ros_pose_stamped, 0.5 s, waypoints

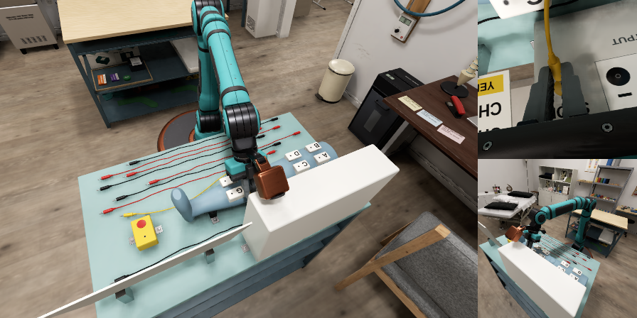R 685 -354 1012, 41 -14 -90, 31 95 0, 10. Base. Camera 899 -668 1651, -40 47 -79, 69 72 7
pose: {position: {x: 0.6852, y: -0.3537, z: 1.0125}, orientation: {x: 0.151, y: 0.964, z: -0.036, w: 0.217}}
gripper: {position: 0.0098}
base: {forward: 0.0000, left: 0.0000, turn_left: 0.000}

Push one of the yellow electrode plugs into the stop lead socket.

pose: {position: {x: 0.6980, y: -0.3577, z: 1.0105}, orientation: {x: 0.151, y: 0.964, z: -0.036, w: 0.217}}
gripper: {position: 0.0000}
base: {forward: 0.0001, left: 0.0002, turn_left: 0.000}
